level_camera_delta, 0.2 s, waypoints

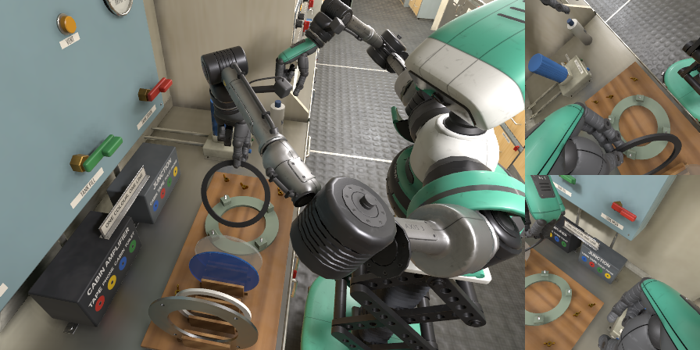R 89 402 781, 0 97 -24, -100 0 -3, 9, tips 15 30 124, 15 63 126, 7 44 75, -10 40 66, -21 39 59. L -38 440 523, -7 91 -40, -16 -41 -90, 0, tips 15 -41 124, 24 -53 125, 6 -54 125, -10 -43 56, -22 -42 51. Base. Camera 722, 3 68 74, 100 -4 0

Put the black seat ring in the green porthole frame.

R500500500500500500501t500500500i500500500m500500500r500500500l501500499 L501518506500499500500t507461476i494520489m498520488r500500500l500500500 B500500500
